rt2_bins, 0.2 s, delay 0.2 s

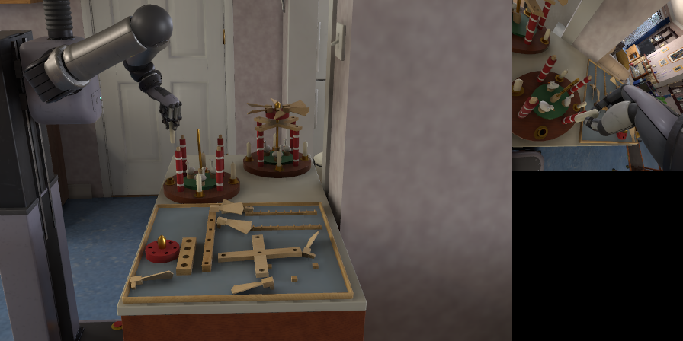R 319 6 203, 0 1 -100, 86 -51 -1, 3, tips 13 27 104, 13 48 105, 6 38 53, -8 36 47. Base. Camera 503 -1403 598, 3 94 -35, 100 -4 -1

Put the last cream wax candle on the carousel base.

0 127 130 98 128 128 128 254 128 128 128 128 128 128 128 128 128 128 128 128 128 128 128
